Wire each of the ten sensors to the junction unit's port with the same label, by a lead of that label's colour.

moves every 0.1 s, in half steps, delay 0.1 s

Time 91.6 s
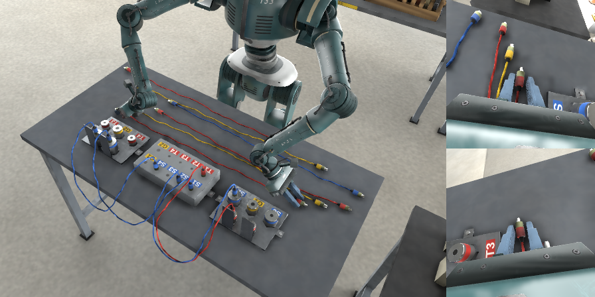C548 R397767541436564542555501583026e416679569 L567766429564564458446499416025e584678458

hold
hold
hold
hold
hold
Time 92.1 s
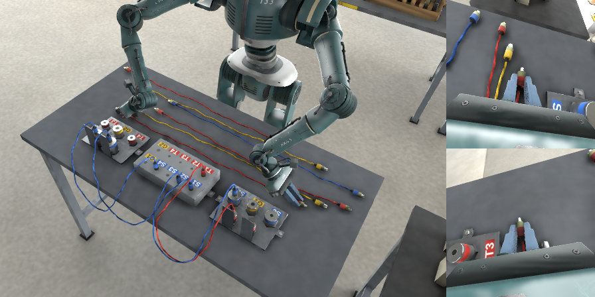C548 R397767541436564542555500583016e416679569 L567766428564564458446499416016e584678458

R503484495496502495500 L499490504504498505500
R505464490493506490500 L492468507507494510500
R513430481487510485500 L482430503510488518500
R520406477484514480500 L475406506511484524500
R526396469477518478500 L478398502511478530500
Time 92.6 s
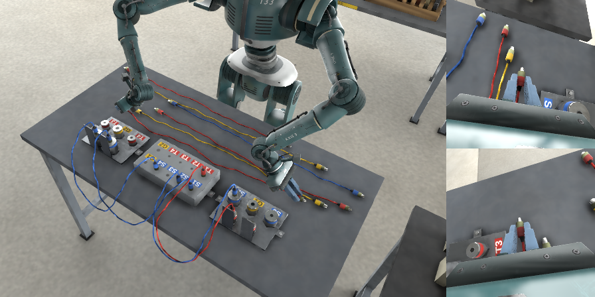C548 R399757538443571541559501581016e414674572 L564756429560572465451499413016e589673457

R530402466472522477500 L484402496508472535500
R532408461468526478500e487454535 L491406490505468538500
R536410460467528479500e490454530 L494410487503464539500
R536412458467528479500 L495414485501464539500e562464519
R535410456466530477500 L495412485502464541500e557466525
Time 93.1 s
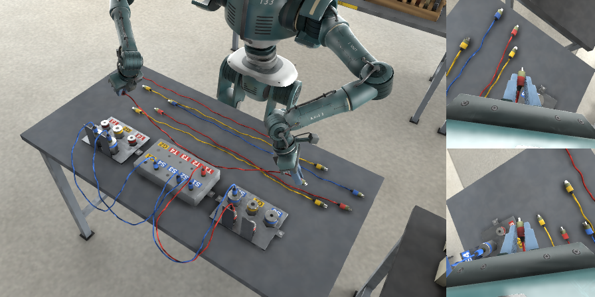C548 R407732529467590528576508565016e409660583 L561732428540590483477492403016e606660459

R535408456464530477500 L494408485502464541500
R536410458465530479500 L494412485502464541500
R535410456465528479500 L495410483502464541500
R534408454465528479500 L494410481502464541500
R534408452465528479500 L492410481502464541500
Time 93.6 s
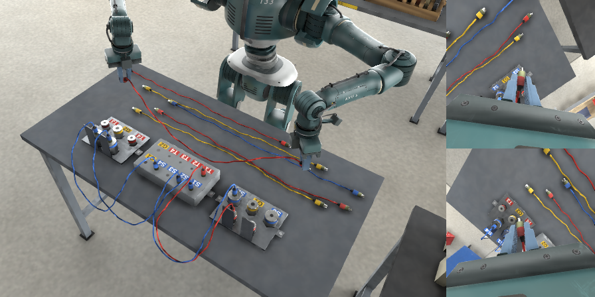C548 R416708517490599503591508540016e408653590 L559708424507599492513491401016e620653465

R533414450467528479500 L489416478501464539500
R533432434468530483500 L482432468498464536500
R533456415469530488500 L470456455495466531500
R535482392474528495500 L457484440488466524500e485494490
R537504378477528499500 L448504432487466519500e469494480
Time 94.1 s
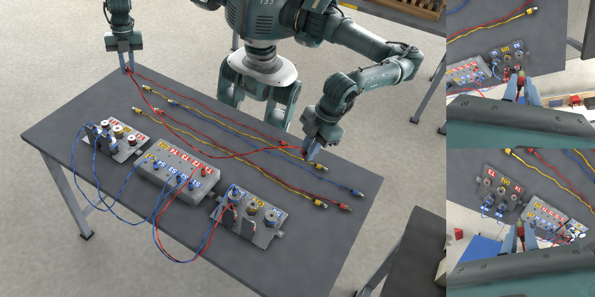C548 R425690500502597475599502513016e409649588 L554690416478597488545499411016e625652469

R537514372477528501500e521500410 L445512427485464519500e464498477
R536516370475528501500e527502408 L444516425485464519500e463500480
R537516372475528501500e535506406 L447518426484466517500
R541522379477528501500e539512413 L448520432486468517500
R551536404480524502500 L451532454486472515500
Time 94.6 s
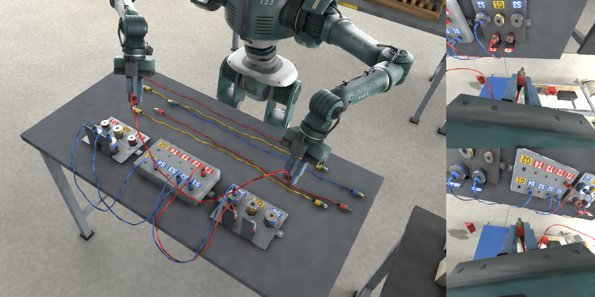C548 R435693467494590457599501488016e415650565 L540693397469590468571499429016e616651463

R565552433482518503500 L456550478487478512500
R580568466483510505500 L462566505486488510500
R592584487485506505500 L465578523488492510500
R597590496487504504500 L468582533490494509500
R595588497488504503500e534544461 L468582533490496507500
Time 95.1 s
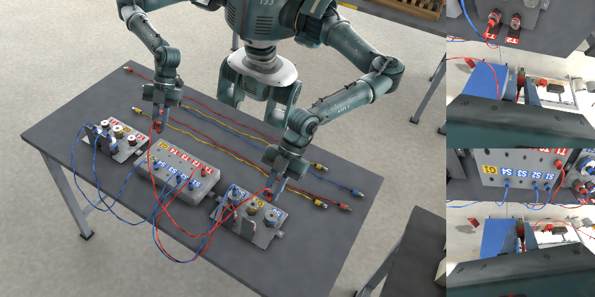C548 R455710455486582445597501475016e423658550 L530709395466582454581500441016e611656461

R589586498488504503500 L471582529490496507500
R582586501490504503500 L474580526492496507500
R557580504492502500500 L482574518495496506500
R533574505 L488570508
R512568507498500501500e516538497 L494564502498500501500e482520495
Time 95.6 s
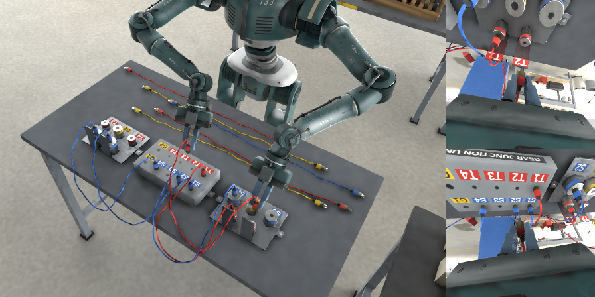C548 R475731455482577439596500473016e433671542 L523729401464577447583501444016e609664461

R506562507e514530498 L498558499
R504548505e510522499 L499542498
R501530504 L502528499
R499514502 L500512500
hold
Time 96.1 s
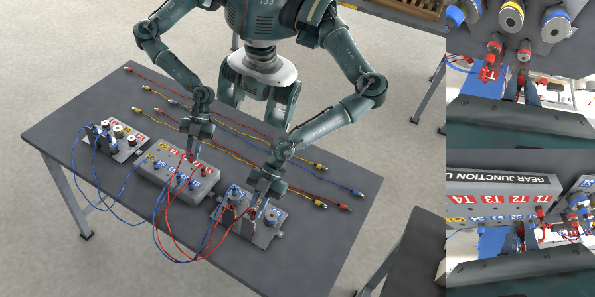C548 R476744456482577439596500472016e435679541 L523741401464576447583500444016e605669460

R500502500
L500500500
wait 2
R500508500 L500508500
R499516498 L500518500
R499524498 L498524501
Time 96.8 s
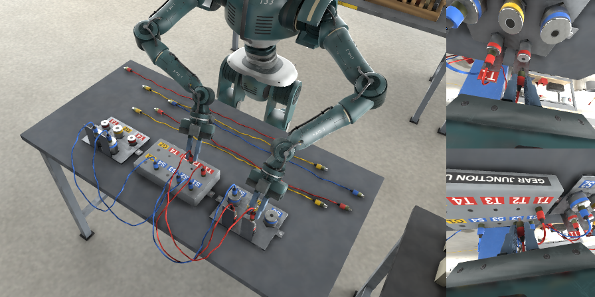C548 R476745456482577439596500472016e436679542 L523742401464576447583500444016e605670460

R499524498 L498524501
R500524500 L500522500
R502520501 L500520500
R500516500 L500516500
R498512501 L501512502
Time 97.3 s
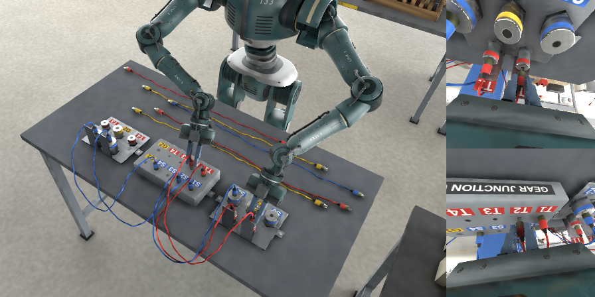C548 R476751456482577439596500472016e437683542 L523748400464576447583500444016e603673460

L500510500
hold
hold
hold
R498514501 L500512500
R498520501 L500520500
